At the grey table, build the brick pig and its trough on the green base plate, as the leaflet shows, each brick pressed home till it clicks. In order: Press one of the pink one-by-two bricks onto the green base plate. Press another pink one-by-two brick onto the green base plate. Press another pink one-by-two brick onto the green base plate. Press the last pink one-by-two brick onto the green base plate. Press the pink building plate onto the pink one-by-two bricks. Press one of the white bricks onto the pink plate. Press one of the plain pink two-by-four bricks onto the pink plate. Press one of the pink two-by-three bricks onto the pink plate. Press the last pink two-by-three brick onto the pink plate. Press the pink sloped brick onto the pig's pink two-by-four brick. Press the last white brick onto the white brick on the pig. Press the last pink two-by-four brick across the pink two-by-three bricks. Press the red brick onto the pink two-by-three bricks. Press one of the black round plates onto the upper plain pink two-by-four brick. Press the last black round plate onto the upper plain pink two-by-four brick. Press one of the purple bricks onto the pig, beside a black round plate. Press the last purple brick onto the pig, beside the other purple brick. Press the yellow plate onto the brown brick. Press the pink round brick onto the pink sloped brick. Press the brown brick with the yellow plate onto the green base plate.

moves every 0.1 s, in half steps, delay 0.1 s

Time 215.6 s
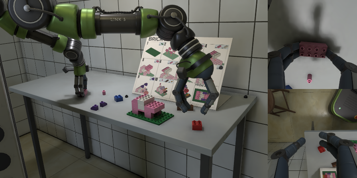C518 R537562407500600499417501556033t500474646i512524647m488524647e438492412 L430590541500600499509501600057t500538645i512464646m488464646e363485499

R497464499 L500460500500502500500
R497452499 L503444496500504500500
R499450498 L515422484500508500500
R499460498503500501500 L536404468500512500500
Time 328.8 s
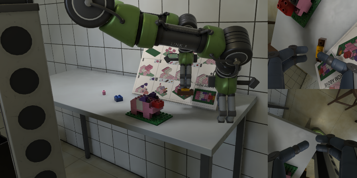C518 R560576415500600500484500401014t500484629i512515630m488515630e476492392 L545572479493595471519530594020t500519629i512482630m488482630e464486484

Lt500499500
Lt500503503i500497503m500498503
Lt500515512i500486511m500487511
Lt500535518i500466517m500466517
Lt500547514i500457514m500457514
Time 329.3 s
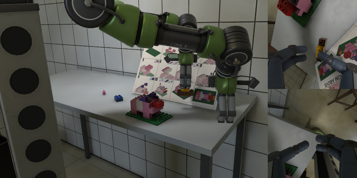C518 R560576415500600500484500401014t500484629i512515630m488515630e476492392 L545572479493595471518530594027t500523633i512478634m488478635e464486484

Lt500540505i500462506m500462506
hold
Lt500513497i500486498m500487498
Lt500509497
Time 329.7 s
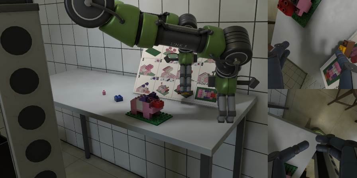C518 R560576415500600500484500401014t500484629i512515630m488515630e476492392 L545572478493595471519530594119t500569647i512433648m488433648e464486484

Li500496499
Lt500506497
hold
hold
